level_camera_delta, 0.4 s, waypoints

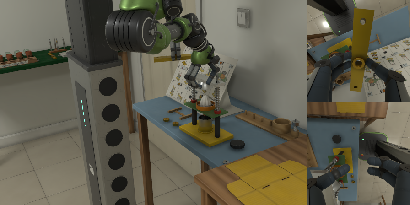R 147 450 1263, 0 100 0, -82 0 -58, 34, tips 0 -26 129, 12 25 130, -12 25 130. L 67 412 1567, 3 100 -1, -1 1 100, 25, tips 0 21 144, 12 -21 146, -12 -21 146. Base. Camera 732, -2 37 93, 100 7 0

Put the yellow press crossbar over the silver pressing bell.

R500500500500500500501t500500499i500500500m500500500 L537475433499557500485t500469486i500529487m500528488 B500500500
